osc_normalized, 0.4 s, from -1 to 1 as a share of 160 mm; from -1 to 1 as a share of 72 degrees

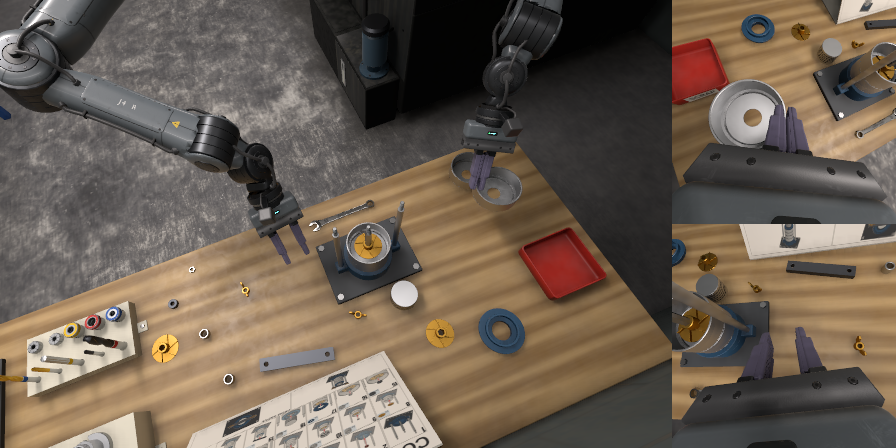R 584 -213 109, 64 8 -77, 12 -99 0, 33. L 602 196 147, 54 -35 -77, -54 -84 0, 5. Base. Camera 884 -183 821, -42 9 -90, 36 93 -7

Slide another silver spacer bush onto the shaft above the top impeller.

[0.115, -0.569, -0.118, 0.001, -0.003, 0.039, 0.30, -0.135, -0.375, 0.265, -0.001, 0.001, -0.016, 1.00, 0.000, 0.000, 0.000]
